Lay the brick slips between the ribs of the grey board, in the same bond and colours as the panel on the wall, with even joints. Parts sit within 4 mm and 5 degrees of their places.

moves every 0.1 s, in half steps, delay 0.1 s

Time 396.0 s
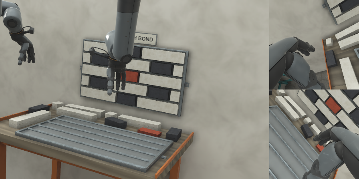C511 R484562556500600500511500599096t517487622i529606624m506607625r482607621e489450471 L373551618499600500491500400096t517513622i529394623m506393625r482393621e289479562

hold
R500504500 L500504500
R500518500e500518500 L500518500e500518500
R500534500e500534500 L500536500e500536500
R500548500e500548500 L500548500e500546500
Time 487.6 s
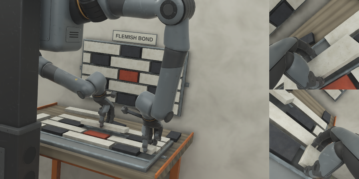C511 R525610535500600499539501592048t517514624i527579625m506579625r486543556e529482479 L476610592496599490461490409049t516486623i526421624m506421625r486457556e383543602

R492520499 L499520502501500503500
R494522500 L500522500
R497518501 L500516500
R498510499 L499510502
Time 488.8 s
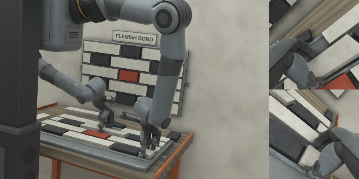C511 R524615535500600499539500592051t517512624i527580625m506579625r486543556e526489477 L476616593495599491461490408051t516487624i527420625m506420625r486457556e384544600

R502474505t500499500i500503500m500503500 L500478500t500502500i500498500m500498500
R506462513500502500500t500498500i500503500m500503500 L499474502t500504500i500497500m500496500r500502504
R517458540500516500500t500497500m500503500r500499502 L503468516500502500500t500503500r500501505
R531460573500530500500t500498500i500501500r500499505e515486524 L506466532500504500500i500498500r500501505e499484527
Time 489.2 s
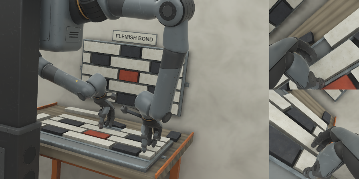C511 R525609537500600499541500591056t517511624i527583625m506583625r486543556e528483479 L476611593495599491461490409056t516490624i527418625m506417625r487458558e383543601

R543470592500544500500r500499505e515512524 L513472552503510499500r500501506e498478535
R548482598501556498500r500499505e512540521 L520480569503514497500e498476535
R547490594501560498500t500501500r500499505 L520492580503516497500r500501504e496474535
R543496588500560500500r500499505 L520500581506520496500e497474533
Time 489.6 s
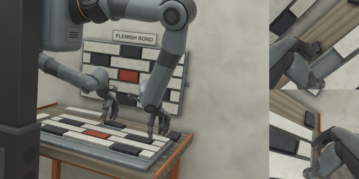C511 R534604557500600500570500571058t517509624i527583625m506584625r487541562e531485484 L480605605496600493453492412058t516491624i527417625m506416625r487459565e383539607

R539500582500560500500 L520506581506522494500t500499500r500501502e497474531
R537502581499562497500 L518510579506520494500
R538504584499562497500 L517512572506516496500
R539506586501560498500 L515516559503512497500
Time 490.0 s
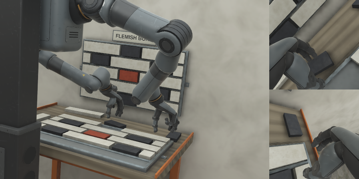C511 R543604575500600499594500533057t517510624i527583625m506584625r487540566e531504490 L484607623499600498440498420057t516490624i527417625m506416625r487460567e382533614

R542508590501560498500e485596590 L512514543
R543510592500560500500e482584610 L507510528501504498500
R544514597500556500500e475572623 L503504514
R543518594501550498500e469556627
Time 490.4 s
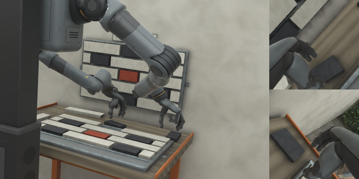C511 R552606594499600500599501489057t517510624i527583625m506584625r487540566e528524508 L486610632500600499436499423057t516490624i527417625m506416625r487460567e384532615

R533518574501536498500e473534605
R522516551501522498500e480516574 L498500499
R511510523
R504502506501502498500
